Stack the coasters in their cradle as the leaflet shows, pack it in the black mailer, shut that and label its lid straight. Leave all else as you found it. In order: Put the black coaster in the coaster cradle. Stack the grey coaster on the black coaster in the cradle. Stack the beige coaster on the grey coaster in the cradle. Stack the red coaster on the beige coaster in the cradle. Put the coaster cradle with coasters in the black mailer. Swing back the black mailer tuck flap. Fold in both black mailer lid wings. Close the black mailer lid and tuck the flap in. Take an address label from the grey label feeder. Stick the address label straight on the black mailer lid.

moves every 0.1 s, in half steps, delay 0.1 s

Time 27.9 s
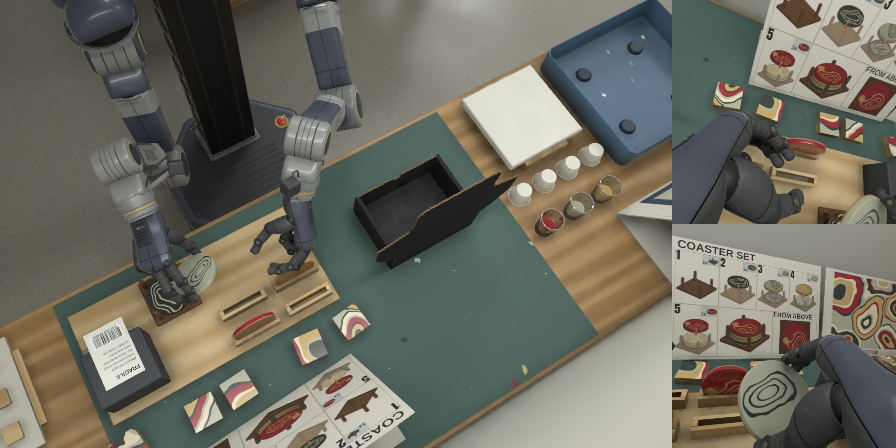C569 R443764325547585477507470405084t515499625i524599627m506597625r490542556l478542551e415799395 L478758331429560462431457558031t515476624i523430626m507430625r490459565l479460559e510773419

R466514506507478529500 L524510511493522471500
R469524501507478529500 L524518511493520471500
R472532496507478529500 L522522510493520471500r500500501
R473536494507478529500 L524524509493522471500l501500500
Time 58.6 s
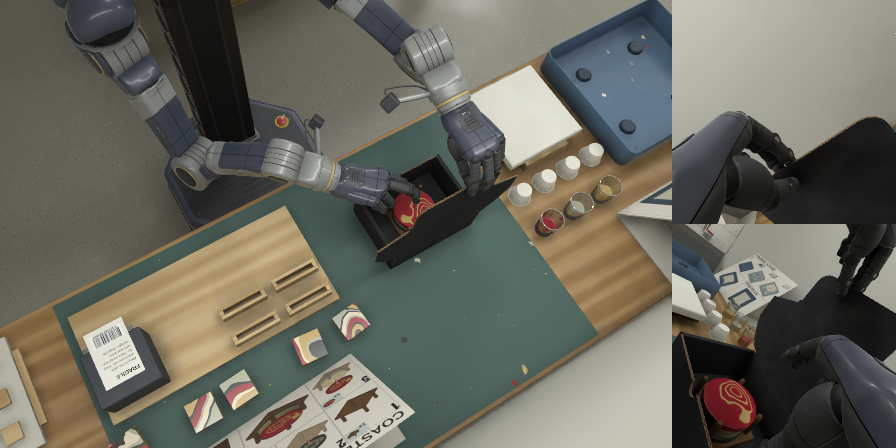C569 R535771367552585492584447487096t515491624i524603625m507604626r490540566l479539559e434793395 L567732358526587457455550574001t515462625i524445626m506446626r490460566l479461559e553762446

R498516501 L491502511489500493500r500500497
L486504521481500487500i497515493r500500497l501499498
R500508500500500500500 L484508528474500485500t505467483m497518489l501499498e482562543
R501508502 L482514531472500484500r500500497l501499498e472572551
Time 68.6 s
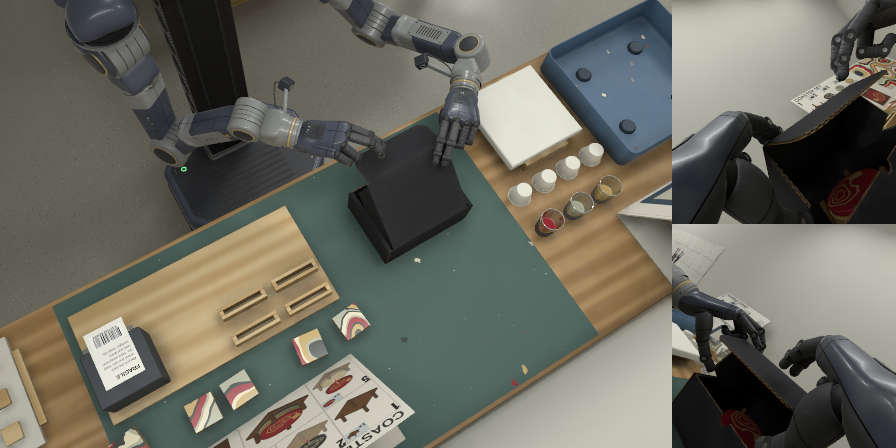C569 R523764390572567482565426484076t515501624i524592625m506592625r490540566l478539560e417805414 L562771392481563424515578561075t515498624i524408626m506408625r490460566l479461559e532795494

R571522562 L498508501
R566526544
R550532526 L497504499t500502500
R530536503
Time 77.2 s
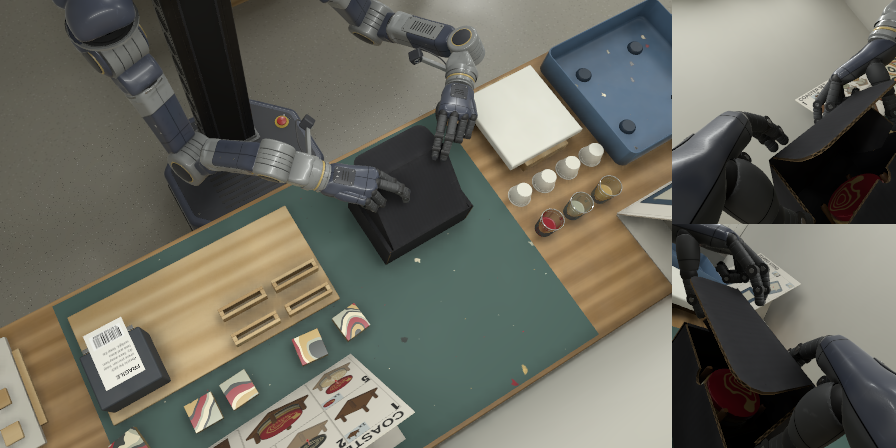C569 R531774369552585492584448489095t515494624i524603625m507603625r490541566l478539560e431796399 L561769394484563424512578562076t515499624i524407625m506408625r490460566l479461559e530795495

R481482493499500490500t500517502i500495501m500493501r500500498l501500498 L497504499
R464472486498502480500t501514502i500499501m500498501r500500497 L495506497
R454474485496500474500t500512501i500497501m500496500l501500497 L492508496
R451480490496500472500t500507500i500496501m500496500r500500497 L493510498
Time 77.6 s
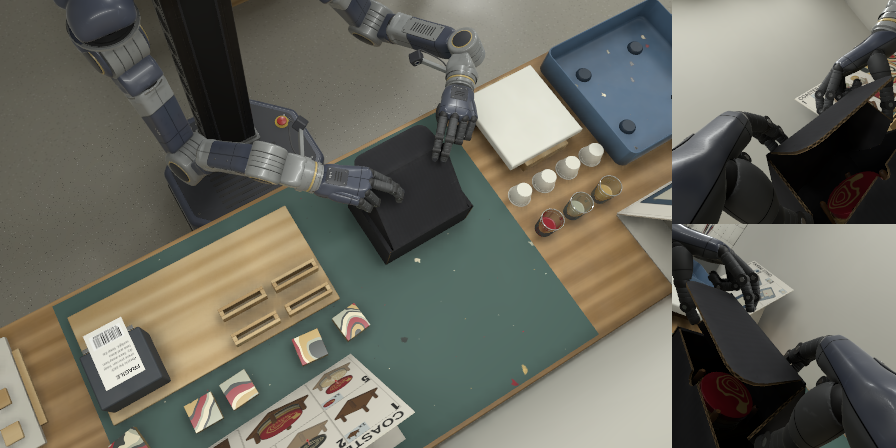C569 R528771368558581492580441488076t515506626i524598626m507596626r490541565l479539558e428798400 L561770393484563424512578562076t515499624i524407625m506408625r490460566l479461559e529796495

R462484512496500474500t499493498i500501499m500498499r500500502l500500502 L495512497500502500500
R481486546499500482500i500501498m500498499 L497512499
R489492573499504490500i500501499m500499500 L498510501
R488500583500506494500i500498499 L499508503i500502500
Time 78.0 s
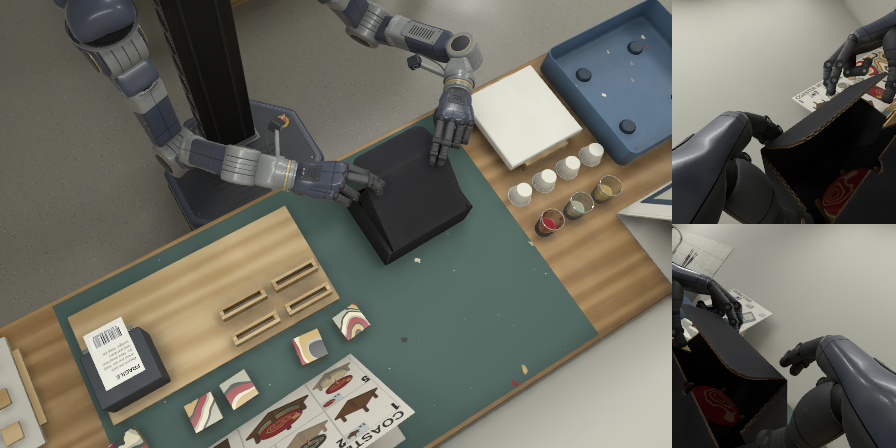C569 R521766371572569489568428490075t515505625i524597626m506593625r490540565l479539559e420803408 L561772392483563424513578561076t515499624i524406625m506408625r490460566l479461559e528797495

R490502555i500496500 Lt500502500
R495500516500502500500 Li500504501
Ri500498500 Lt501504500
R500500500 Lt501505499i500505501
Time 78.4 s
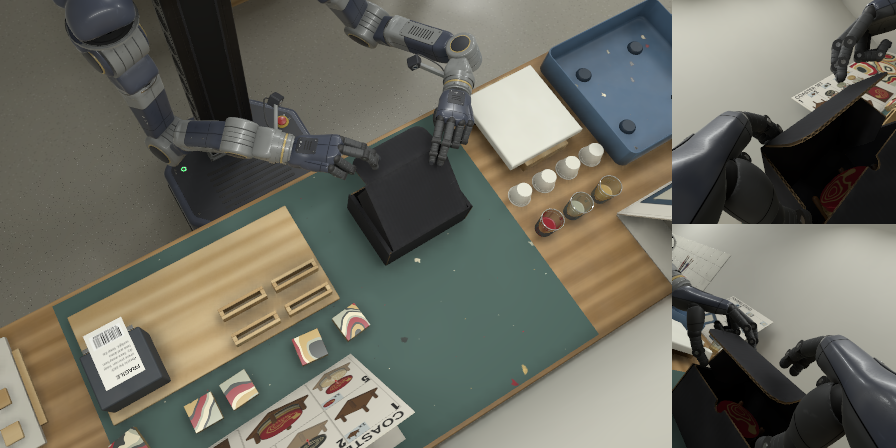C569 R519766382573567487566426488077t515501624i524593625m506593625r490540566l479539559e415805414 L561773393483563424513578561074t515496625i524405625m506408625r490460566l479461559e527797494

hold
L498498501t500506499
Li500505501
Lt500506500
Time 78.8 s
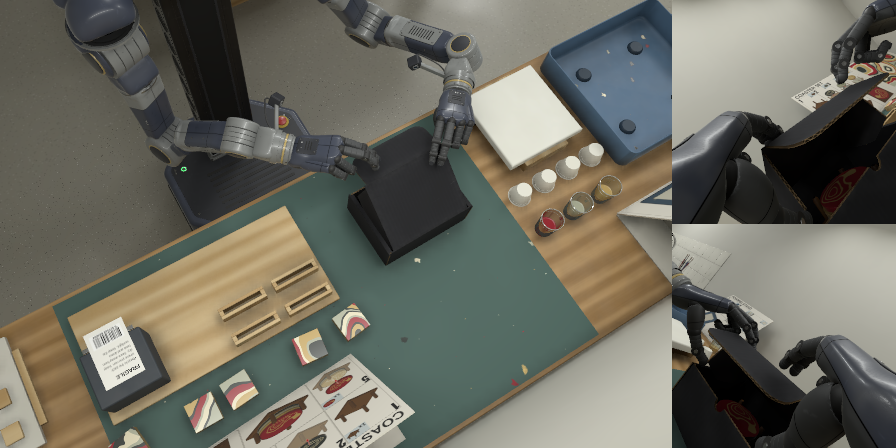C569 R520766382573567487566426488076t515501624i524592625m506593625r490540566l479539559e415805414 L561773393483563424513578561075t515498624i524408626m506408625r490460566l479461559e528797494

Li500504500
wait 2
R501502529500502500500 L501506502
R505508570499506498500 L503510501t501506499
R523510581499506498500
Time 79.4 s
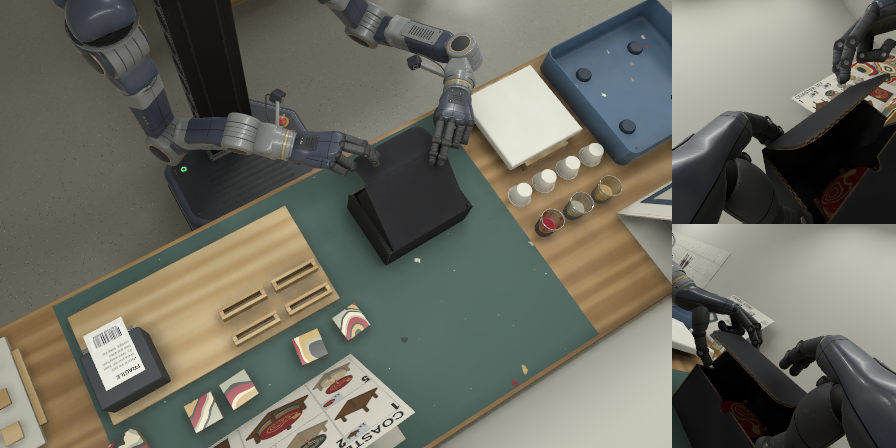C569 R520767386573567486566426487076t515501624i524592625m506593625r490541566l479539559e414805415 L561773393483563424513578561074t515497625i524408625m506408625r490460566l479461559e528797495

R549508564 Lt500508499
R565508547 L501508497t500509499
R565510541
R553518528 Lt499510499i499504501
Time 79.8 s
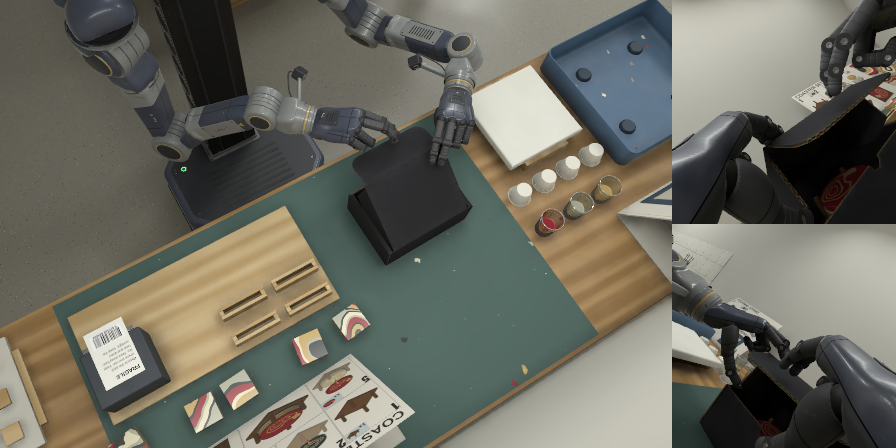C569 R531769400573567484565426486076t515501624i524592625m506593625r490541566l479539559e417805417 L561773393483563424513578562073t517496625i524408625m506408625r490460566l479461559e528797494

R535528512 Lt498511499
R522532495
R514534485 Lt498513498i499504500
R512530477 Lt498513498
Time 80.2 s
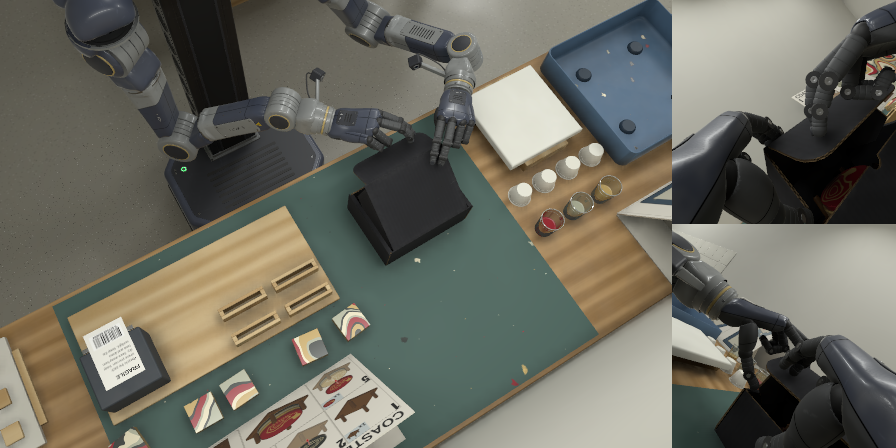C569 R539775401573567484565425486076t515501624i524592625m507593625r490541566l479539559e420804417 L561773393483563424513578562073t516496625i523408626m506408625r490460566l479461559e528797494

R513524475 Lt497514497
R515516474 Li500502500
R515510474 Lt497514497
R512506477m498500500 Lt498514498i500501500
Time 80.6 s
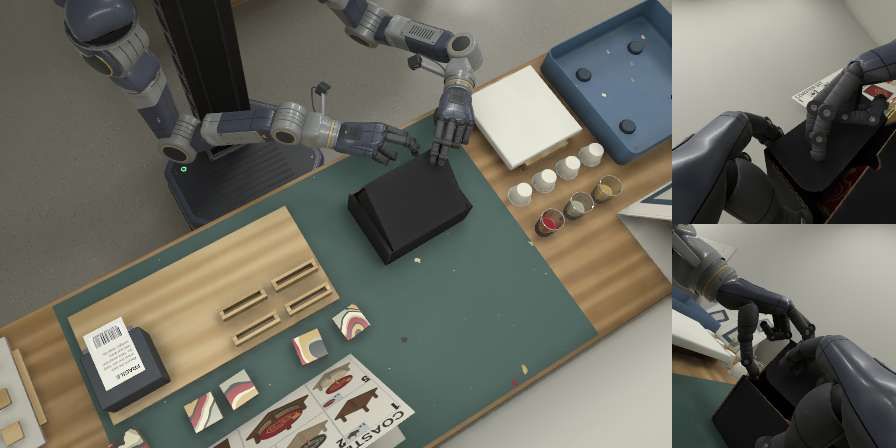C569 R542780396573566485565425486076t515501624i524592625m507592625r490541566l479539559e420804416 L561773393483563424513578562073t515497624i523409625m506408625r490460566l479461559e528797494

R508504485 Lt498514498
R503502491
Li501500500
Lt498513497
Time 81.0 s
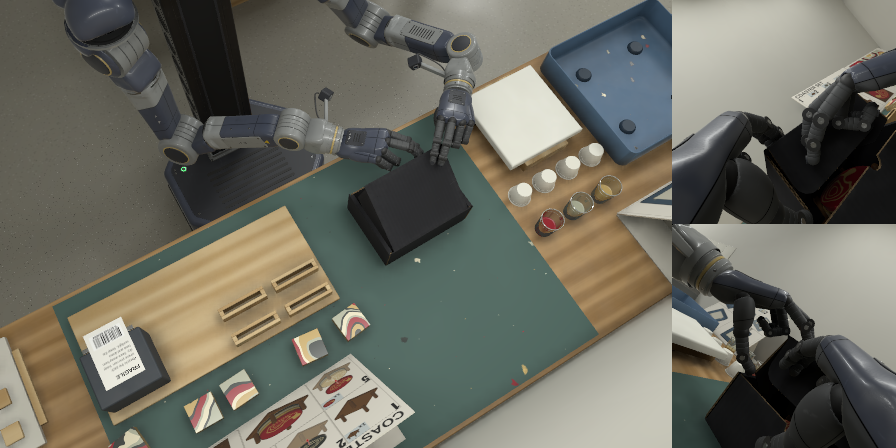C569 R543780394573566485565425487076t515501624i524592625m507592625r490541566l479539559e422804414 L561773393483563424513578562073t515497624i523409625m506408625r490460566l479461559e528797494

hold
Rm497500500 L499508498499500498500
R499502496 L497508499501500497500t498511497
R497504499m497501500 L497508497508500498500
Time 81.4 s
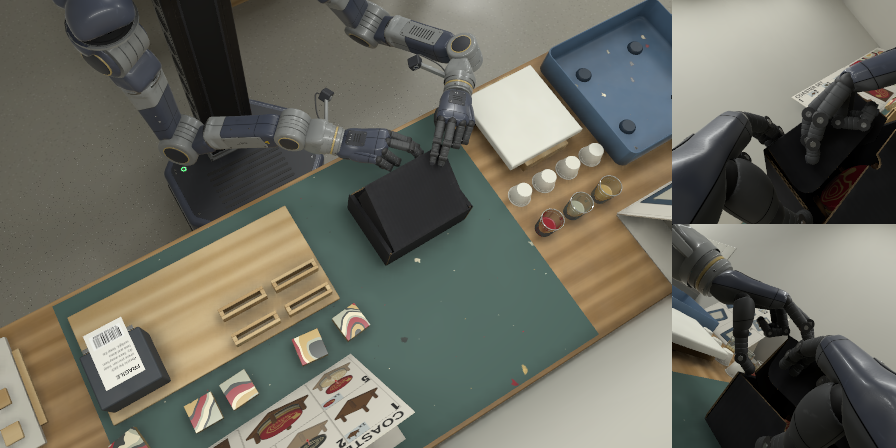C569 R544780394573566485565425487076t515501624i524592625m507592625r490541566l479539559e422804414 L561773393484563424513578562073t516496623i524408625m506408625r490460566l479461559e528797494

R494508500 L496508493515502495500i501500500
R490514503m498501501 L495508489525504492500t498512498
R490518507 L494510487531506492500t498513498i500501500
R490518509 L493512485535508491500
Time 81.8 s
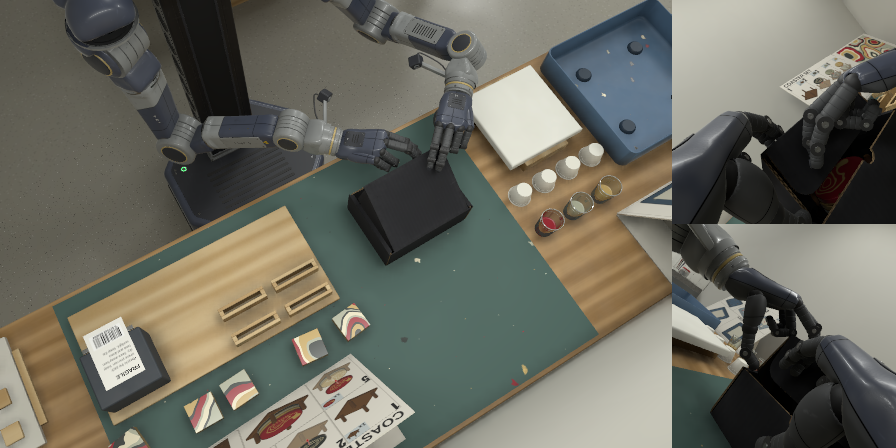C569 R543783395573566484565425487076t515501624i524592625m506593625r490541566l479539559e420804415 L560774392485573434517568571074t515496622i524407625m506408625r490460566l479461559e533794495

R490516509 L494514487537508491500
R492514509m499499500 L494516487537508491500t499512498
R490510509m500499500 L495516491532506490500e550450491
R485504507501500502500 L496514495523504493500t500512499i500501501e534464494
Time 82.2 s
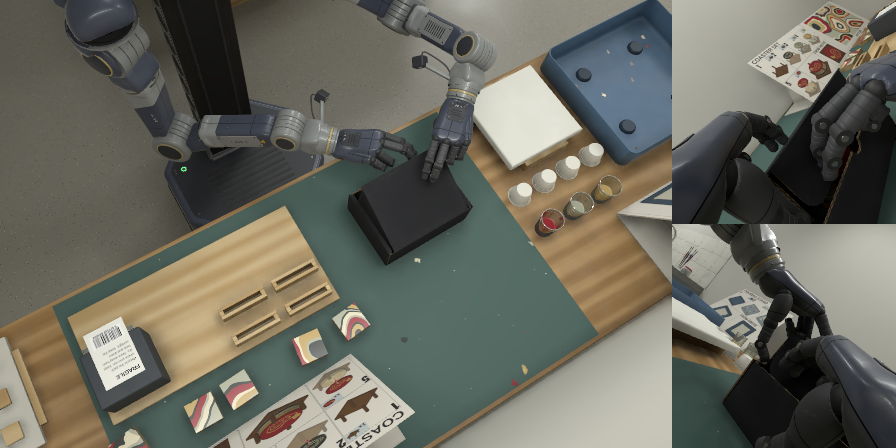C569 R541786397573567485565425486076t515501624i524592625m505591626r490541566l479539559e417805417 L559776389487589456525546585075t514498622i524407625m506408625r490460566l479461559e546783493

R476490503501500504500m500502500 L497512499515502495500t500511499
R466472498502500508500
R461458489502500512500m500501500 Li500502500
R464448471503500516500m501500500 L498510501
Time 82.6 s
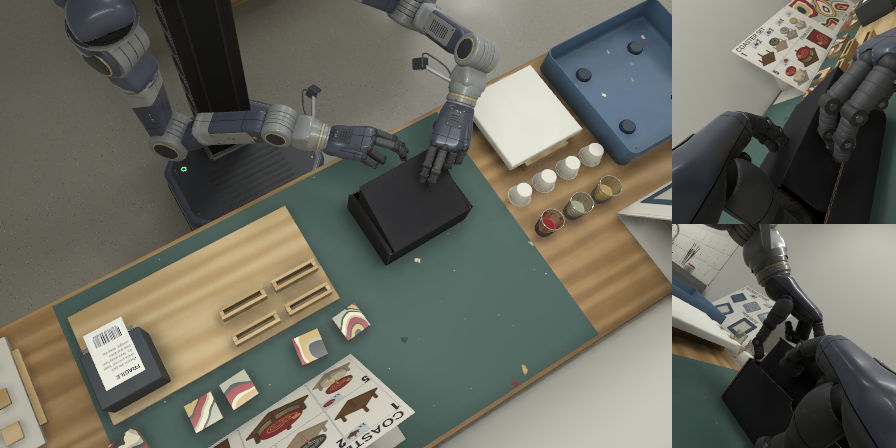C569 R535783397570570485568428486076t515501624i524592625m505593626r490540566l479539559e415806418 L559777389489593464528538588078t514500622i524407626m506408625r490460566l479461559e552777492

R474450451503500518500
R490464434504498520500
R500480431503498518500 Lt501502500
R502490447504500511500
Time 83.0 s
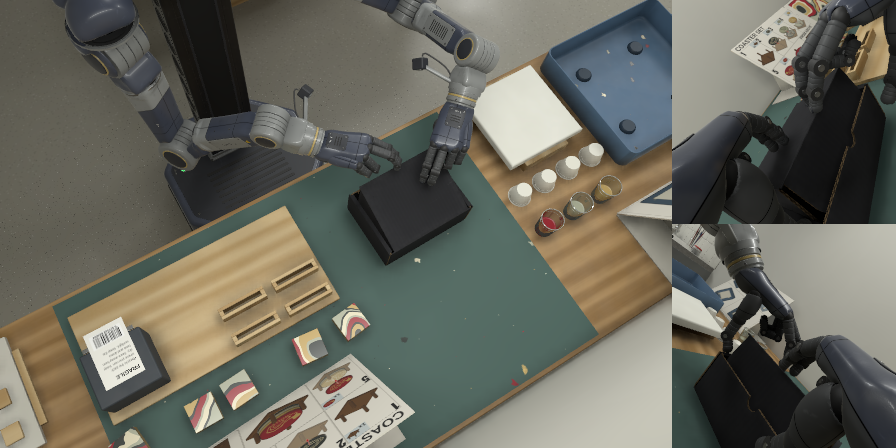C569 R531774385560579487577439484076t514501624i524592625m506592626r490540566l479539559e423803411 L559777389489593464528537589081t514504622i524408625m506408625r490460566l479461559e552777492

R503496468502500506500 Lt501501500
R502498485
Lt501501500
R498500501
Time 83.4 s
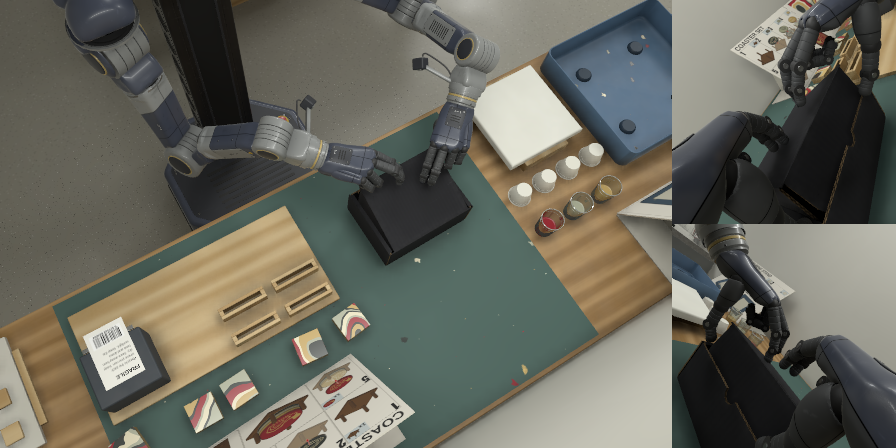C569 R531774379557582489580442484076t515501624i524592625m506592626r490540566l479539559e428800406 L559777389489593465528537589080t514503622i524407625m506408625r490460566l479461559e552777492

Lt502501500
hold
Lt502500500
R497504503500502500500 Lt502500501
R496508508500506500500 Lt502499501
R493518513500506500500
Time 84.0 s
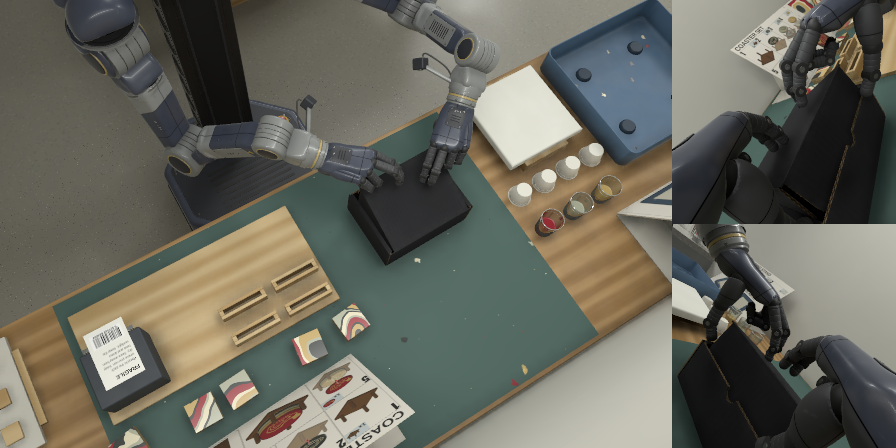C569 R531775380556582488580442483076t515501624i524592625m506592626r490540566l479539559e427800406 L559777389489593465528537589080t515503622i524407625m506408625r490460566l479461559e552777492

R492528515500506500500 Lt502499500
R492536515500506500500 Lt501499500
R491542513 Lt501499501
R493540511 Lt501498501i500499500
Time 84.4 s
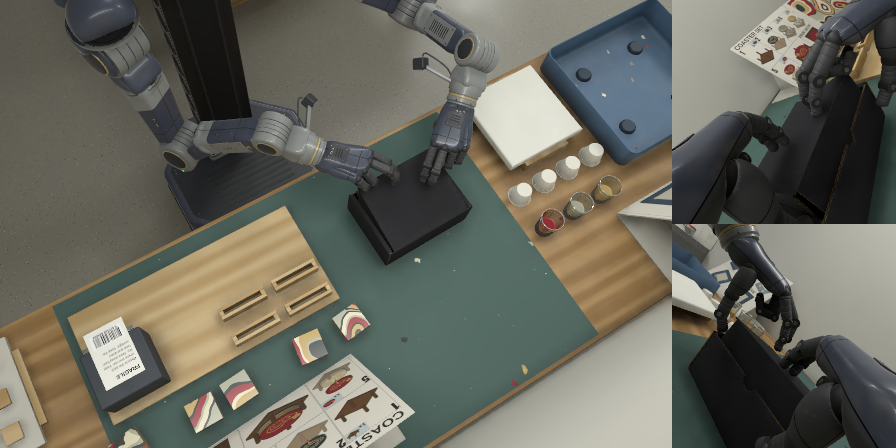C569 R530781383556582485579442479077t515501624i523593625m506592626r490541566l479539559e423803410 L559777389489593465528537589078t515501622i524409626m506408625r490460566l479461559e552777492

R495536506
R497530503i501498500
R499522503 Lt501498501
R499512503
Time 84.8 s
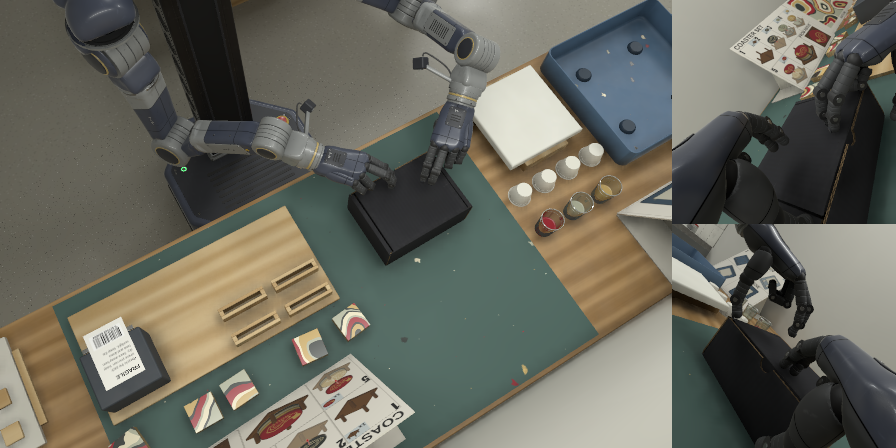C569 R529788384556581485579442479077t515501624i524592625m506593625r490540566l479539559e417805414 L559777390489593465528536589077t515500623i524408626m506408625r490460566l479461559e552776492

R498508501 Lt501498501
Lt501497500
Rm500498499 Lt501497500
Rm500497499 Lt501497500
hold
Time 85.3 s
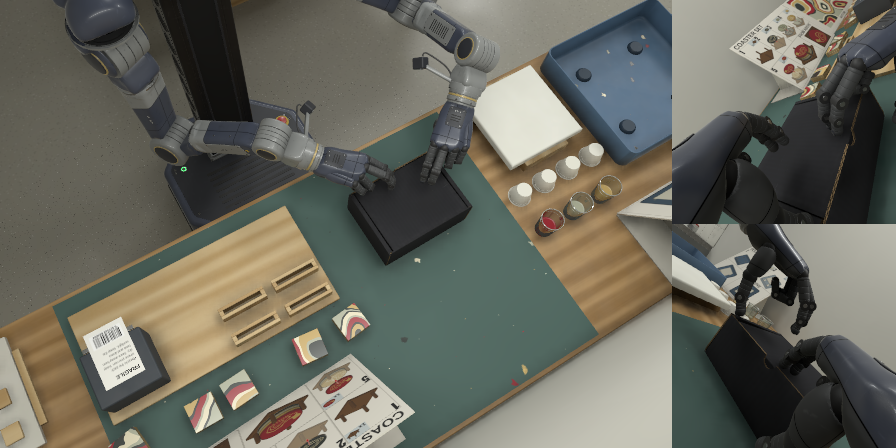C569 R529789384556581485579442479077t515501624i524593625m506594625r490540566l479539559e417805414 L559777390489593466528536589076t515499624i524408626m506408625r490460566l479461559e552776492

Rt500504500i500498500m500498500 Lt500495501i500502500m500503501
R498500501t500512500m500499501 L495502497t500497501i500504500m500505500
R496496499t500513500i500499500 L495494497i500504500m500505500
R492484500t500512500 L503478501496502501500t500498501i500504500m500505500
R485466498t500511500m500499500 L511458509t500499500i500504500m500505500
R470448492499502498500t501501500i499495501m500497500 L526452515492500500500i500504500m500505500
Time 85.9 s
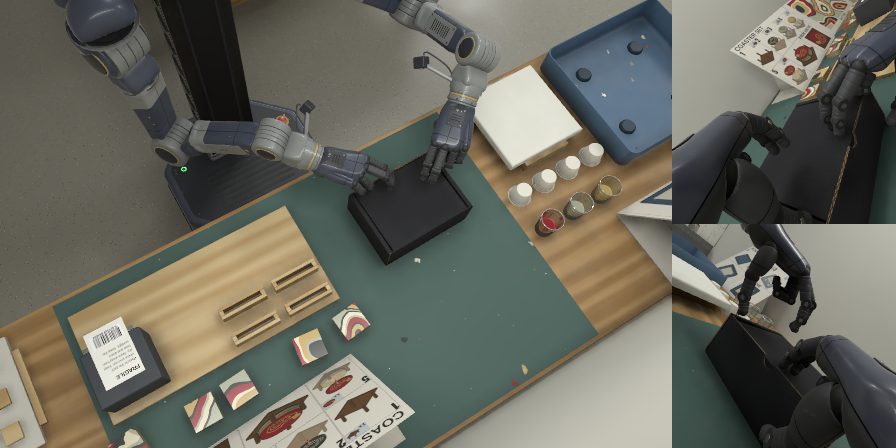C569 R528788384556582485579442479064t515514624i524592625m506593625r490540566l479539559e417805414 L560775389488593465528537589069t515497625i524412626m506413625r490460566l479461559e553776492

R457440484499504496500t501505500i499492501m500494500r500500498l500500498 L541458512485502505500i500504500m500505500
R444444467498506494500t500501500i500494500r500499500l501500500 L551474503479504506500t500501500i500505500m500505500
R435452451500508494500i500490500m500488500r500500501l500500501 L555488494475504508500m500505500
R431470438500510492500t500501500i500490500m500488500r500500501 L543496491479502506500i500505500m500505500
